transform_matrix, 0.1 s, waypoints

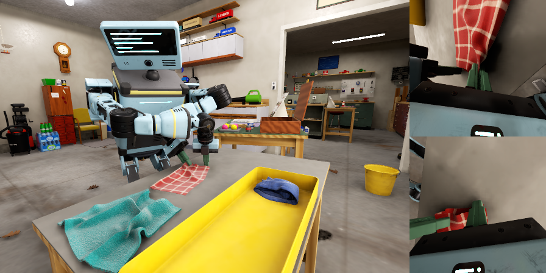R 443 127 15, -23 18 -96, 63 78 -1, 0. L 403 53 19, 55 33 -77, -66 -39 -64, 4. Base. Camera 1165 -348 302, -83 54 -18, 55 84 -2
right matrix: -0.741 0.630 -0.234 0.443 0.605 0.777 0.176 0.127 0.293 -0.011 -0.956 0.015; gripper: 0.000
left matrix: 0.510 -0.658 0.554 0.403 -0.860 -0.392 0.326 0.053 0.003 -0.643 -0.766 0.019; gripper: 0.004
base: 0.000 0.000 0.000

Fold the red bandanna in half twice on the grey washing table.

right matrix: -0.735 0.638 -0.230 0.444 0.613 0.770 0.175 0.127 0.289 -0.012 -0.957 0.011; gripper: 0.001
left matrix: 0.510 -0.664 0.547 0.400 -0.860 -0.396 0.322 0.051 0.002 -0.635 -0.773 0.019; gripper: 0.005
